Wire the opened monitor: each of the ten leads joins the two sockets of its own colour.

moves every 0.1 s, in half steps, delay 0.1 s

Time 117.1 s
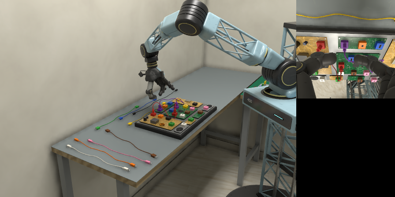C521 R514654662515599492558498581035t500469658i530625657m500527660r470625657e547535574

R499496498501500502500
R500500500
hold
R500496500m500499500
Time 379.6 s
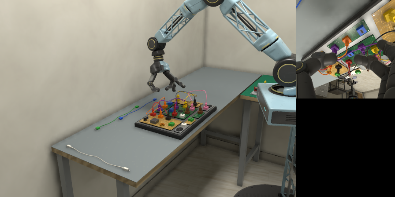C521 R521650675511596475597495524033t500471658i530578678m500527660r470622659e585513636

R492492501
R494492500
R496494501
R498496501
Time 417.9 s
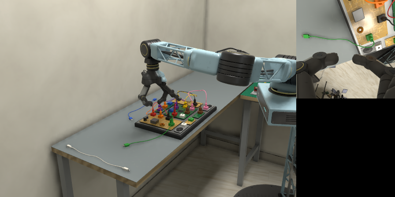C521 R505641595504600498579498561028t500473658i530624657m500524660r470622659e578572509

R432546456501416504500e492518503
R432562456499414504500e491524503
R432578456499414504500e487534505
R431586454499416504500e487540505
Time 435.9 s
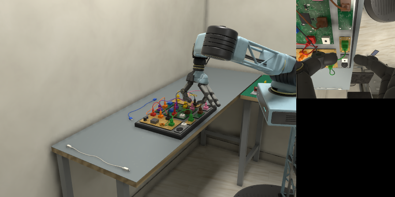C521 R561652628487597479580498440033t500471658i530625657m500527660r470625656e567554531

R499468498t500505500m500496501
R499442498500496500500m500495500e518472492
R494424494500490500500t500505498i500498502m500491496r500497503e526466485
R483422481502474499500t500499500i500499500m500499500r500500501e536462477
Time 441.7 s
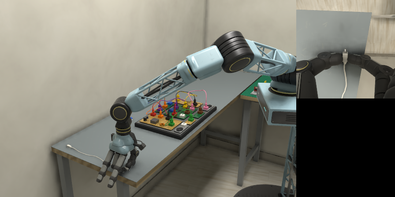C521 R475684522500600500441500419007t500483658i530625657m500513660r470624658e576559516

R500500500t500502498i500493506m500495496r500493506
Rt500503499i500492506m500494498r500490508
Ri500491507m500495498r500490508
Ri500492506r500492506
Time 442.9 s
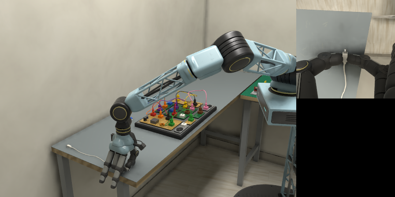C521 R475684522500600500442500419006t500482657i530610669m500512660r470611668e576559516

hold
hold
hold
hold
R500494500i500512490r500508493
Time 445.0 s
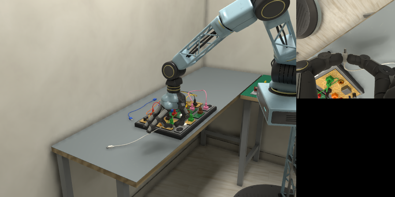C521 R531658571499600499404499472006t500482657i530626655m500512660r470621660e605515524

R549542544501516497500e479508507
R526562527501510497500e463526502
R510564516502504499500e458532500
R503550508e468526498
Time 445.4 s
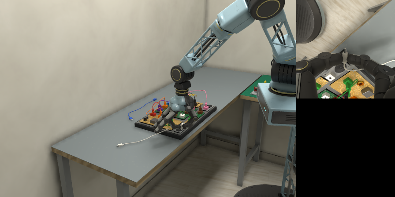C521 R539669580500600500401500483006t500482657i530626655m500512660r470621660e600516527

R501528504
R501510502
R500502500
hold
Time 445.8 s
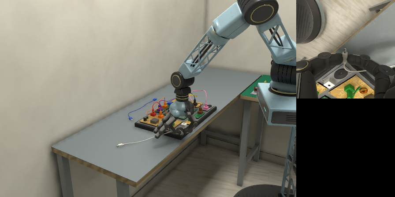C521 R540673581500600500401500483006t500482657i530626655m500512660r470621660e597519527

hold
R500502500
R501508502
R499514503498500501500
R499518504494500500500
R501520504485500499500
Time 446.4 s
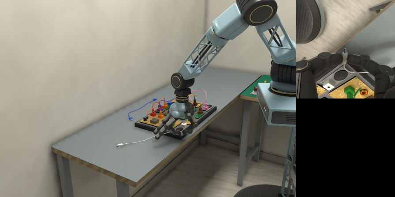C521 R539675581499600499402499483006t500482657i530626655m500512660r470621660e595519529

R501520504477500500500e456498555
R501518504468502500500e447504563
R501514504463502502500e442506577
R499512504461502503500e441508586
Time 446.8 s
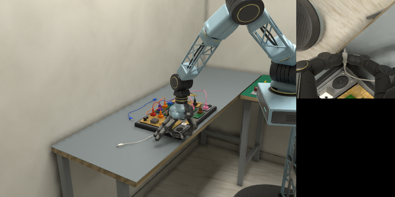C521 R540679581500598481401497484006t500482657i530626655m500512660r470621660e584520541

R499510504463502502500
R499508503470502500500
R499504503481502500500
R501502502489502499500
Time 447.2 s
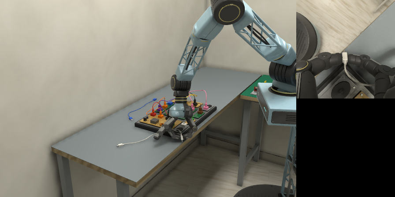C521 R539681581499591459401493486006t500482657i530626655m500512660r470621660e575522554

hold
R501500502498500501500
hold
hold
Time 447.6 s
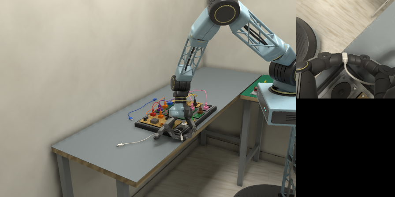C521 R540681581498590457401492487006t500482657i530626655m500512660r470621660e575522556

Rt500501500i500499502m500499500r500503497
R502500499t500509496i500497503m500487493r500500499
R502496493502500499500t500517490i500494506m500474482r500496503
R503490484506498498500t500522485i500493506m500466473r500492506
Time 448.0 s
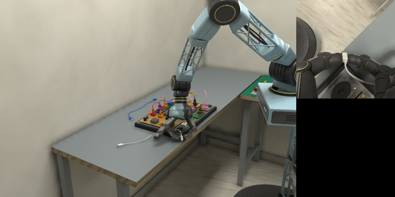C521 R540681581498590457401492487006t500483657i530625656m500512660r470622659e575522556

R506480475520498497500i500493506r500492506e549460470
R508474468534498499500t500522485i500492506r500492506e574440464
R505470466540498499500i500492506r500492505e584442454
R503474472542498498500i500492506r500492505e579462441
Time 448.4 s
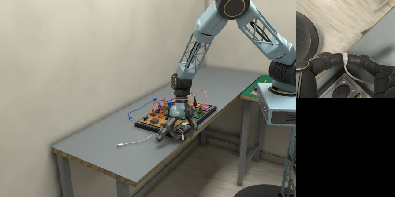C521 R541677575500596472401495485004t500484657i530616664m500512659r470613666e588512548

R500478475540498499500i500492505r500492505e571480431
R502482480532498500500i500492505r500492505
R502488487522500501500i500493504r500492505
R500496494511500501500i500492504m500466474r500491504
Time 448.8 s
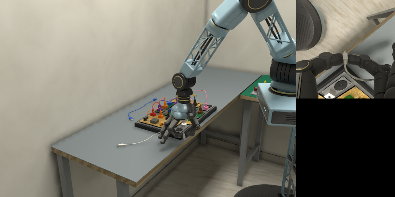C521 R542673572501600495401500483004t500484657i530607670m500512659r470604671e598510538

hold
Ri500494503r500495502
Rt500522485i500494503
hold
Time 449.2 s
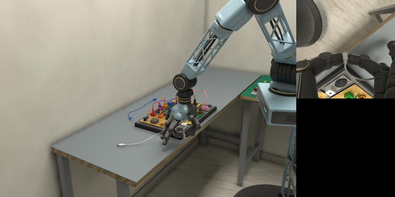C521 R542672571500600499401500483004t500484657i530599675m500512659r470595676e601511534

Ri500515491r500514493
Ri500521487r500521488
Ri500521487r500521487
Ri500517487r500519486
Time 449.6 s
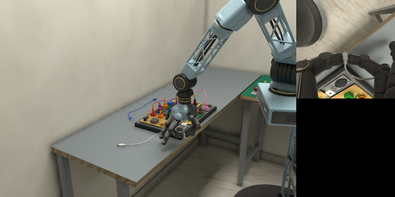C521 R542672571500600499401500483004t500484657i530608669m500512659r470606671e601511534

Ri500512490r500514489
hold
hold
hold
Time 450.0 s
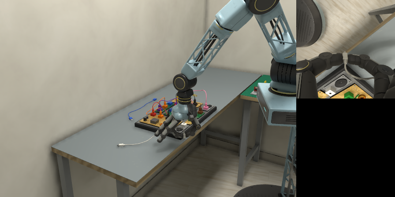C521 R542672571500600499401500483004t500484657i530626656m500512659r470626656e601510534

hold
hold
R490486501500498500500
R480466503502496499500
R463438502502494499500
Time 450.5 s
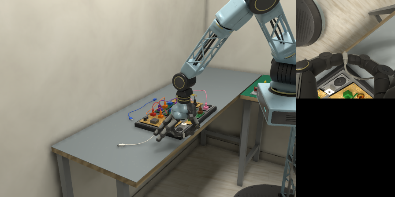C521 R539669571500600500402500481004t500484657i530626655m500512659r470626656e602510534

R446416502500490500500e527480499
R425396503500488500500e522480503
R410388503500486500500e513486508
R398390504500488500500e495498510
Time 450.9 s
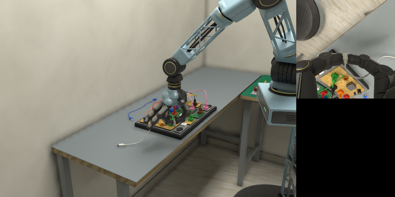C521 R527651571500600500403500475004t500484657i530626655m500512659r470626656e606506535

R386402506502488499500
R374412503502488499500
R366422504500488500500e438534517
R362426505499488503500e429544520
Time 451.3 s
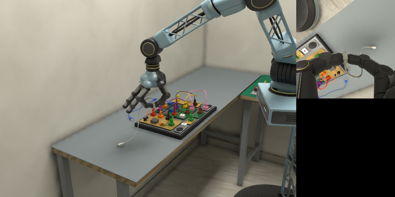C521 R503631571501600501406501466004t500484657i530626655m500512660r470626656e601508537

R362432505499488503500e422550527
R372436504501488502500e423550533
R389440504500488500500e430546537
R420446502498490501500e448534533
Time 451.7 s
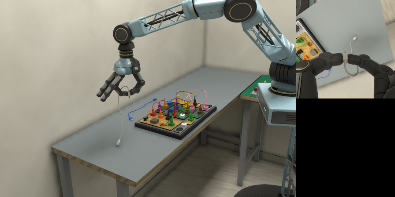C521 R475616572501600501409501458004t500484657i530626655m500512660r470626656e586518542

R448454503499494503500
R475464500499496503500
R492478501
R498490501
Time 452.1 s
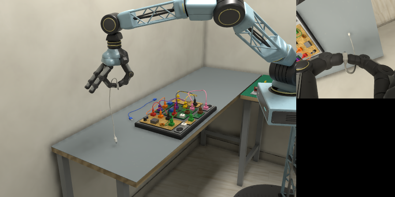C521 R466607572501600501411501454004t500484657i530626655m500512660r470626656e578523548

hold
hold
hold
hold
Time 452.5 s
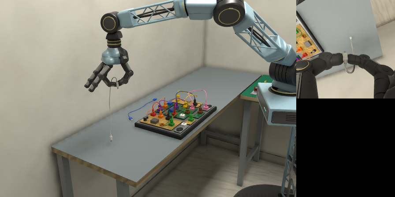C521 R465607572500600501411500454004t500484657i530626655m500512660r470626656e578522548

R502496499500496500500
R502492499500494500500
R504490499498488501500
R508490497498482501500
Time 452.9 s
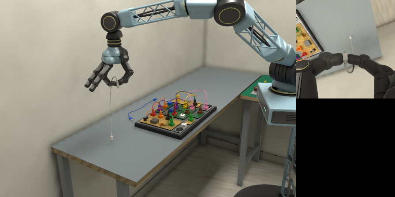C521 R466606572500600501413500451004t500484657i530626655m500512660r470626656e578522548

R509496497500478500500
R509504497500478500500
R512512498500478500500
R520514502500478500500
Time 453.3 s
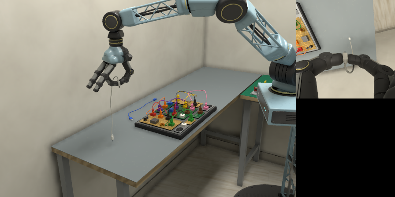C521 R468606571500600500423500436004t500484657i530626655m500512660r470626656e580519550

R529516505500478500500e521482495
R537520508500478500500e525478493
R548526515500478500500e531472498
R558530522500478500500
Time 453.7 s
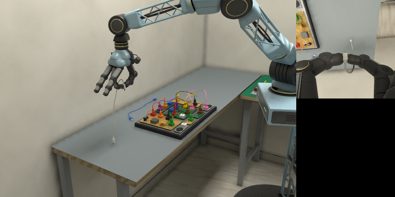C521 R474610573500600500433500426004t500484657i530626655m500512660r470626656e584515549

R569536527500484500500
R577542533500490500500
R586546540e544462504
R593546544503498501500e548462505
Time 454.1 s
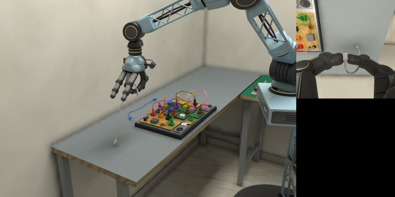C521 R489618579499600499442499419004t500484657i530626655m500512660r470626656e592507551

R604544549503500503500e557456512
R611544551504500505500e562452519
R611546553503500508500e558454522
R606554550503500509500
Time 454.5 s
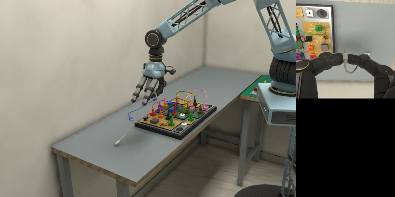C521 R514629591495600501442498419004t500484657i530626655m500512660r470626656e607495555

R599562546505500509500
R589566543505500509500
R576566537505500509500
R568564532505500509500
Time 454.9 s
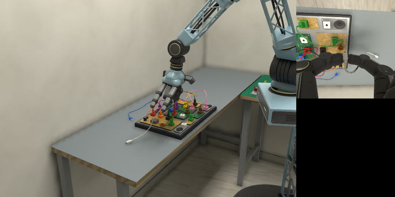C521 R531641600488599503442496418004t500484657i530626655m500512660r470626656e612491560

R558560527505500509500e493496528
R546556522503500509500e486500532
R533550516503500508500e480502539
R525546512e476504542
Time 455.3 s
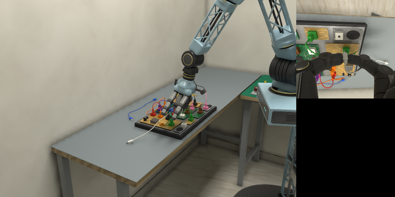C521 R543655605481598506443494418004t500484657i530626655m500512660r470626656e610490570

R515538507501500502500
R508532504
R505522502
R503514501500500500500
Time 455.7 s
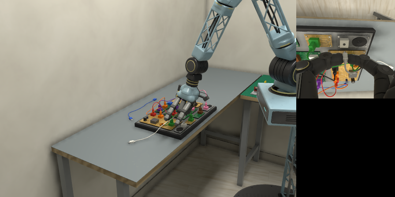C521 R545662606480598507443494418004t500484657i530626655m500512660r470626656e606491575

hold
hold
hold
R500504500
R501510502
